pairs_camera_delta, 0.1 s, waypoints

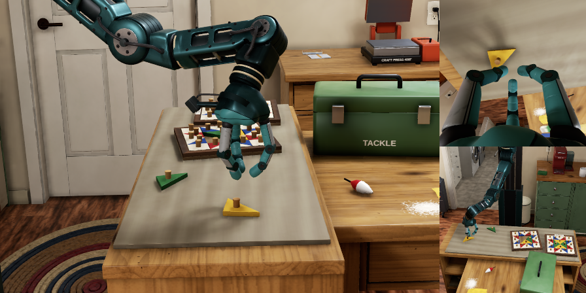R 44 41 1345, 3 96 29, 68 -23 69, 21, tips 0 -19 153, 16 9 152, -16 9 152. Base. Camera 1407, -3 -96 -29

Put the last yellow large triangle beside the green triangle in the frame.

position x=-13 y=+13 z=-27 rotation rx=+0.1 ry=+5.9 rz=+1.8 grip=-1 index index_x=+0 index_y=+0 index_z=+0 middle middle_x=+0 middle_y=+0 middle_z=+0 | base forward=+0 left=+0 turn_left=+0.0
